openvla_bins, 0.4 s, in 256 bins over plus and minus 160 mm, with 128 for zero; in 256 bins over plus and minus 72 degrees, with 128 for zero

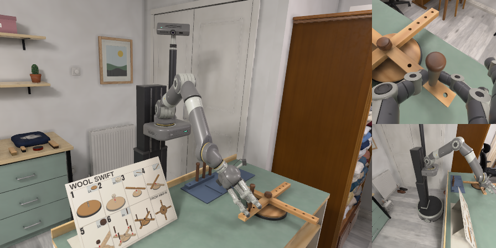R 284 323 1066, 69 72 7, -16 24 -96, 13, tips 0 -20 175, 30 95 177, 0 16 177, -30 95 177. Base. Camera 710, 4 -97 -25

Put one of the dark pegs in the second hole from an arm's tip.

128 136 130 128 128 128 0 128 128 128 128 128 128 128 128 128 128 128 128 128 128 128
